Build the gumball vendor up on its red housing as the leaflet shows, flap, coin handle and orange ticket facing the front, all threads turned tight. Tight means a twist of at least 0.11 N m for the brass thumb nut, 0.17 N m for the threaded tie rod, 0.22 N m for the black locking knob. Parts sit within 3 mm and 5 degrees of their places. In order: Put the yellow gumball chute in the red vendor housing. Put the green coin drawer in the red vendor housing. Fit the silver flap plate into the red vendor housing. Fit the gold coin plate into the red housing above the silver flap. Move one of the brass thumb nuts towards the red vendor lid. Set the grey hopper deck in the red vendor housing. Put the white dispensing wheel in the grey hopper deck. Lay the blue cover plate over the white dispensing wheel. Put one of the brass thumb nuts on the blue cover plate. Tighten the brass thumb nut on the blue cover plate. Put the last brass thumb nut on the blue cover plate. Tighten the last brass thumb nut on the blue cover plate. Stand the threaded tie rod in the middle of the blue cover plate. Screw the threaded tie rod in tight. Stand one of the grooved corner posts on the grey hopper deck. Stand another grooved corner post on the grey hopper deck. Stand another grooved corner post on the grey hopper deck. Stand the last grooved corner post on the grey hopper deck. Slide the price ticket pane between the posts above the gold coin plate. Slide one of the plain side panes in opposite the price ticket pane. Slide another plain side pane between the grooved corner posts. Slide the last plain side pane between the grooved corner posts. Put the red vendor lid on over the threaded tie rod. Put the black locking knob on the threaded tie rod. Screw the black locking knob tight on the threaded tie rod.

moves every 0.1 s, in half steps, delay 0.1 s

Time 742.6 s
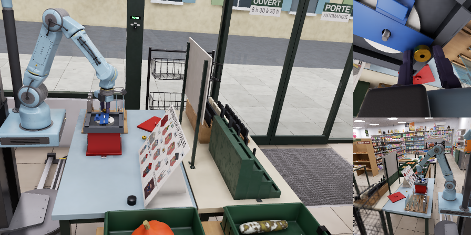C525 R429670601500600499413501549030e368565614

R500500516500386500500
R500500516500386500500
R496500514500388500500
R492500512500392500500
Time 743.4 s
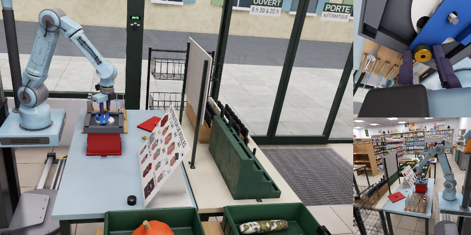C525 R427670607501600500451500413030e366564609

R486500502500394500500
R485500498500396500500
R488500495500396500500
R491500492500398500500
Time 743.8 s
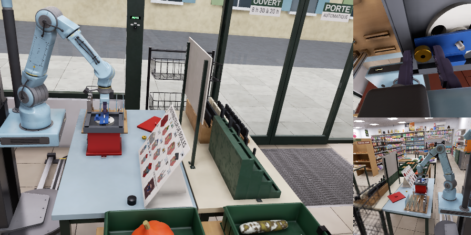C525 R424670607500600500539500408030e363563606

R489500491500398500500
R491500489500396500500
R495500488500398500500
R498500486500398500500
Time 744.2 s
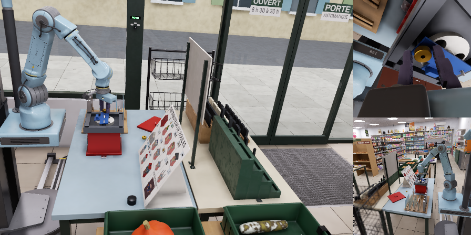C525 R422670605500600500593500462030e362563602

R499500487500400500500e495504473
R501500489500414500500
R502500490500436500500
R505500496500462500500
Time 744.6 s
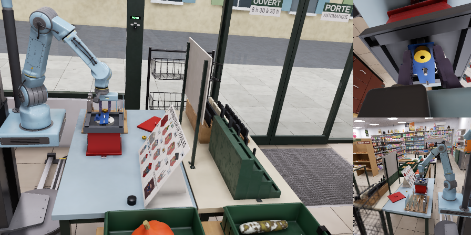C525 R422670602500600499596500528030e361564598

R506500500500488500469
hold
hold
hold
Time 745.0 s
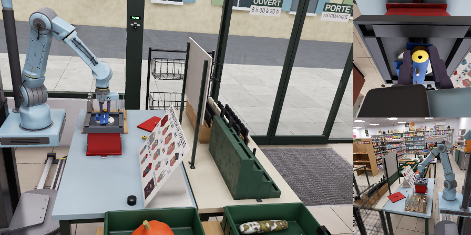C525 R423670602500600499592500539023e362565597

hold
hold
R497500503501524502500
R497500505501550502500
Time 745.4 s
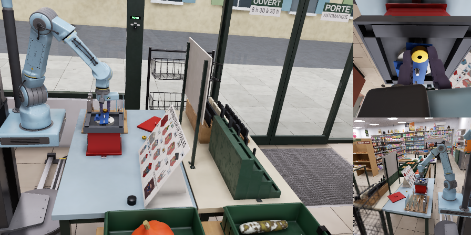C525 R423670602500600500595500532022e362565598

R497500508500576500500
R498500510500594500500
R499500511500602500500
R502500511500604500500
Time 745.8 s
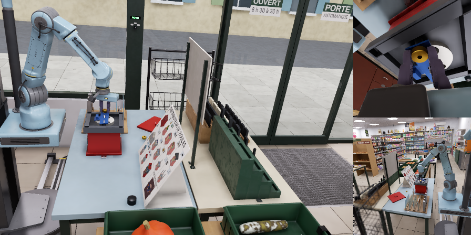C525 R423670604500600500598500478022e362564601

R504500510500606500500
R506500510500604500500
R508500509500604500500
R509500508500604500500
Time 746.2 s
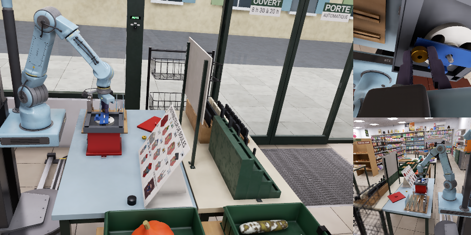C525 R424670606500600500545500411022e363564606

R510500505500604500500
R511500504500608500500
R511500501500608500500
R510500499500608500500
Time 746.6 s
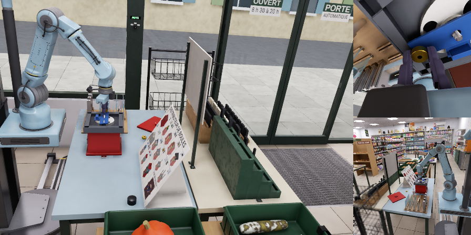C525 R426670606501600500478500402022e365564608

R510500496500610500500
R509500495500610500500
R508500493500610500500e508502506
R506500492500608500500
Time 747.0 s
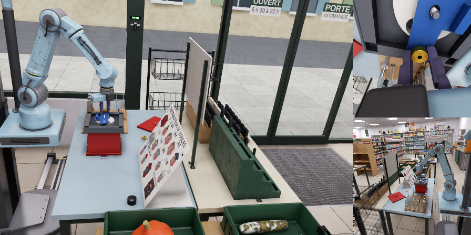C525 R428670604501600499409500459022e367564612

R505500490500608500500
R502500490500608500500
R499500490500612500500
R498500491500612500500
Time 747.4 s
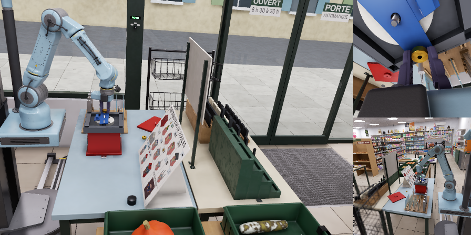C525 R428670602500600499408501539022e368565614

R495500491500608500500
R495500494500592500500
R496500495500572500510
R499500496500544500508
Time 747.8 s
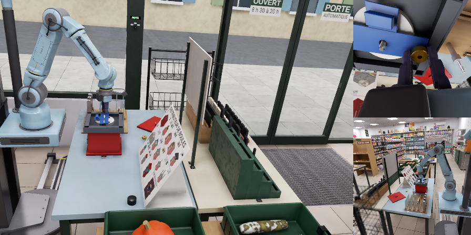C525 R427670601500600499454501589022e368565617

R503500495
R505500496500486500500
R504500499500460500500
R507500505500430500500
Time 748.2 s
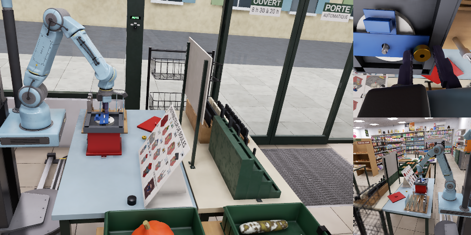C525 R428670600500600499449501586030e369565617

R509500511500402500500
R508500512500390500500
R506500513500388500500
R503500516500386500500e496500480
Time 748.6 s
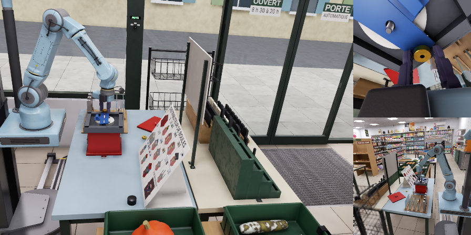C525 R429670602500600499403500525030e369565614

R500500516500384500500
R495500512500388500500
R493500514500392500500
R492500512500392500500
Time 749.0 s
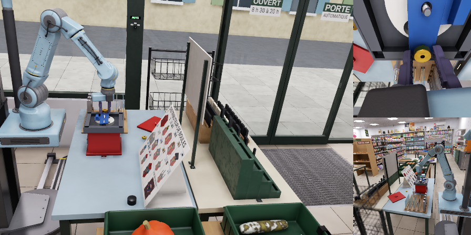C525 R429670605501600499418500443030e367565611

R489500509500394500500
R487500506500392500500
R485500505500392500500
R486500502500392500500
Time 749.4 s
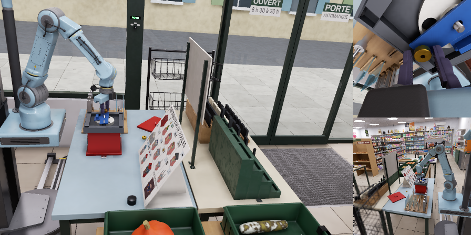C525 R426670607501600500484500401030e365564608

R486500499500394500500
R488500495500398500500
R489500494500396500500
R489500491500396500500
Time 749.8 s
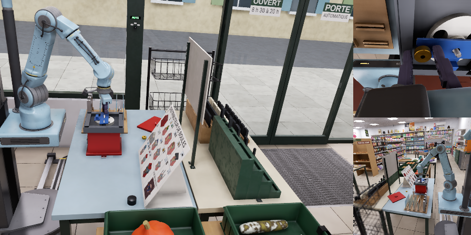C525 R423670606500600500559500420030e363564606

R491500489500398500500e493500477
R492500488500398500500
R497500487500396500500
R499500487500398500500
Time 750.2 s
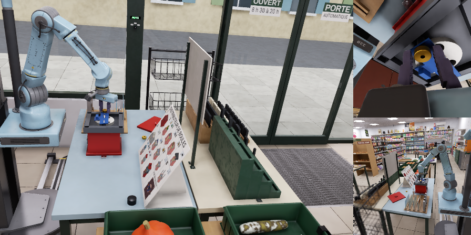C525 R422670604500600500599500484030e362564601

R501500489500410500500
R502500490500430500500
R503500495500456500500
R504500499500480500470
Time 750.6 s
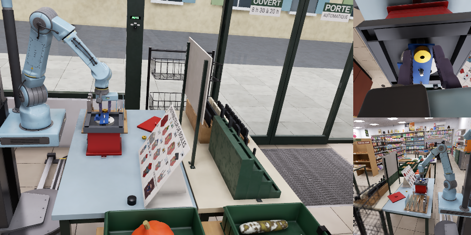C525 R422670602500600499593500537030e362564598

R504500502
hold
R500500500
hold
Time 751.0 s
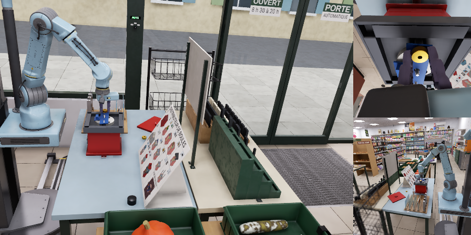C525 R423670602500600499592500539022e362565597

hold
R498500501500524500500
R498500504501552502500
R498500507500576500500
R498500510500594500500
